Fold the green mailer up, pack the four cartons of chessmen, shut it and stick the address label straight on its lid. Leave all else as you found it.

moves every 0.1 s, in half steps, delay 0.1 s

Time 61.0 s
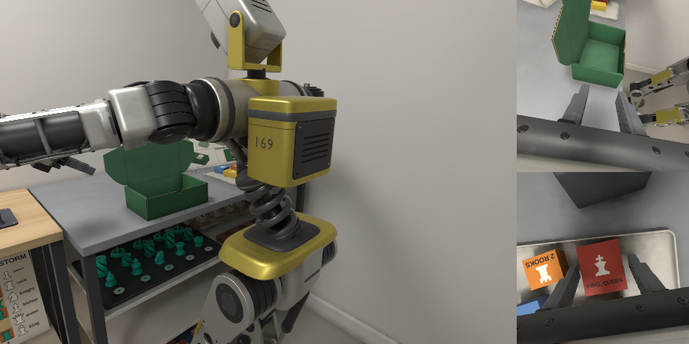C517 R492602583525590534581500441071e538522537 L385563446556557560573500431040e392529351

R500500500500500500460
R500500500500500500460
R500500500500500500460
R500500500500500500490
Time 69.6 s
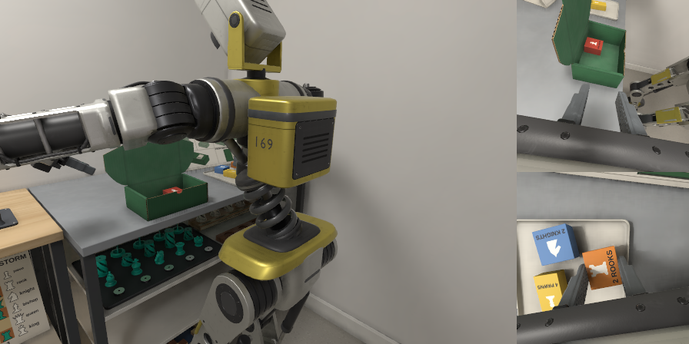C517 R477595598473595516550499587042e537523537 L385563446556557560573500431040e392529351

R484428435497504499500
R477458401497506499500
R471484378500508500500
R468494368500508500500
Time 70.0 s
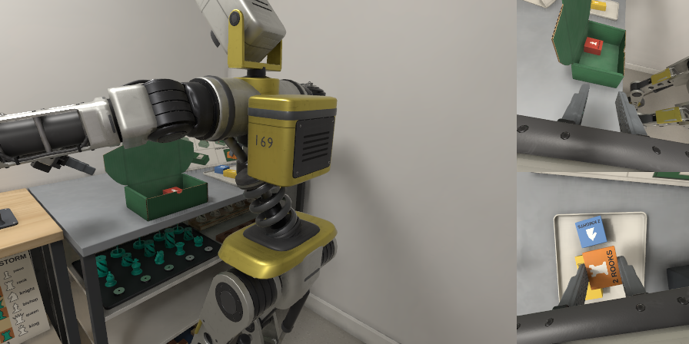C517 R473582581474595517552500585042e547514537 L385563446556557560573500431040e392528351

R465494367498508501500
R463494368497508499500e494484500
R461496367497508499500
R455494369500508500500
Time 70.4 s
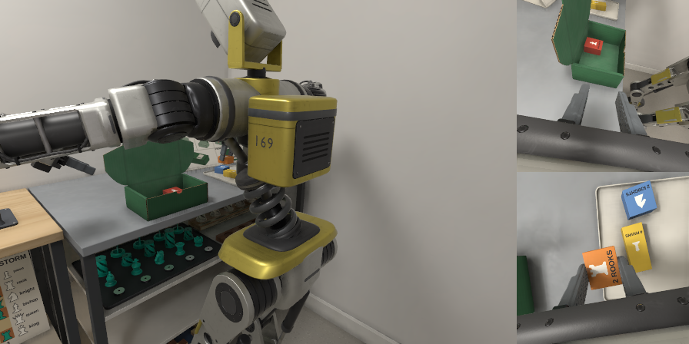C517 R466581553475595518558500582042e550511536 L385563446556557560573500431040e392528351

R450496373500508500500
R447498377498508501500
R443498376498510501500e400486500
R437498379500510500500
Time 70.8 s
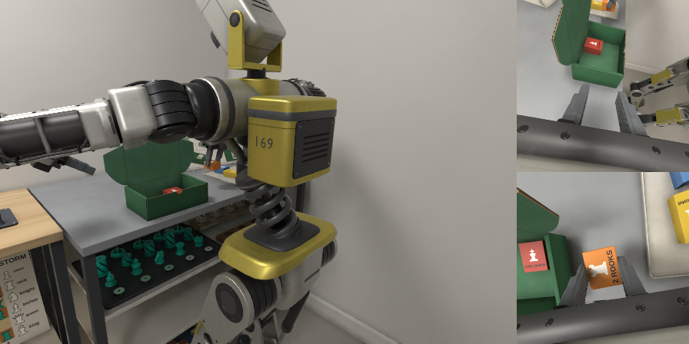C517 R455580526476595520562500578042e537510537 L385563446556557560573500431040e392528351

R434498382500510500500
R433500383498510501500
R440500397498508501500
R467500440e435496473
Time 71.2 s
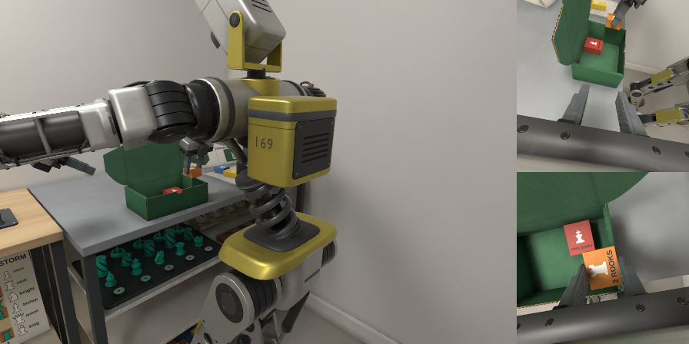C517 R441580501478595521568500573042e511508534 L385563446556557560573500431040e392528351

R491500482e481494491
hold
hold
hold
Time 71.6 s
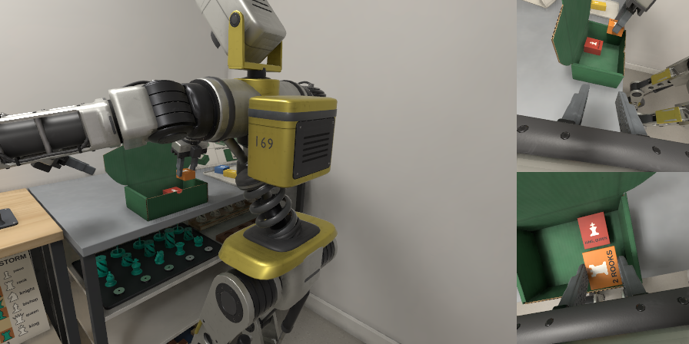C517 R438580496477595521569500573042e503508530 L385563446556557560573500431040e392528351

R500536500
R500574500
R500590500
R500582500
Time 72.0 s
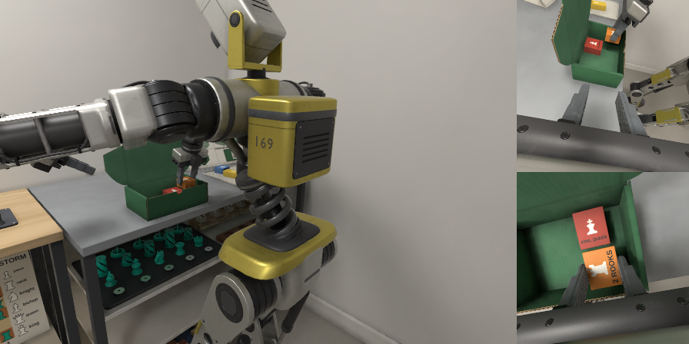C517 R438587496478595521569500573042e502513530 L385563446556557560573500431040e392528351

R501564502
R500544500500500500500
R500520500e494508496
R500506500e495494498
